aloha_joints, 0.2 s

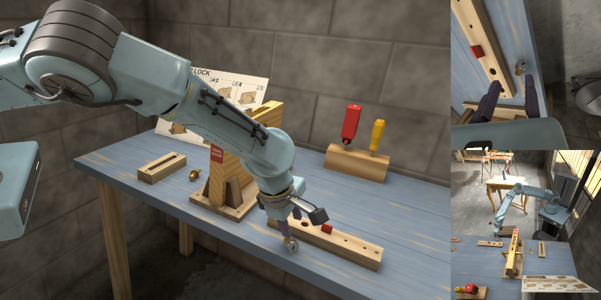R joints 48 70 44 78 -74 41 -115, 683 -273 74, 34 -5 -94, -82 -51 -27, 43. Torso joints 578. Base. Camera 353 -684 486, 36 83 -42, 92 -38 5
[0.842, 1.214, 0.766, 1.357, -1.293, 0.714, -2.009, 0.59, 0.578, 0.000, 0.000, 0.000]

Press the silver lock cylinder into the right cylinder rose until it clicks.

[0.859, 1.251, 0.813, 1.289, -1.200, 0.804, -2.042, 0.59, 0.578, 0.000, 0.000, 0.000]
